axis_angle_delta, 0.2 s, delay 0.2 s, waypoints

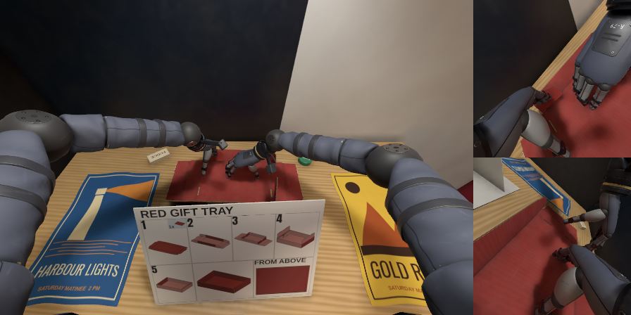R 573 -27 816, 1 1 -100, 7 100 1, 96, tips 15 -12 123, 22 106 124, 4 106 125, -13 107 122, -28 104 102. L 609 108 857, -16 5 -99, -95 28 17, 96, tips 15 12 123, 21 -105 124, 4 -106 126, -13 -107 122, -28 -104 102. Base. Head 0 49. Camera 125 -1 1440, 66 0 -75, 0 -100 0

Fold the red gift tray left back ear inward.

right position: -0.1 0.0 -1.0; rotation: -0.95 0.31 0.03 2.8; gripper: 9.6; thumb: 0.0 0.1 0.0; index: 0.0 0.0 0.0; middle: -0.2 0.4 0.1; ring: 0.0 0.0 0.0; little: -0.1 0.0 0.1
left position: -0.7 2.8 1.4; rotation: -0.17 0.96 -0.21 0.5; thumb: 0.0 0.0 0.0; index: 0.1 0.0 0.0; middle: 0.0 0.1 -0.1
base: 0.0 0.0 0.0
head: 0.0 0.2
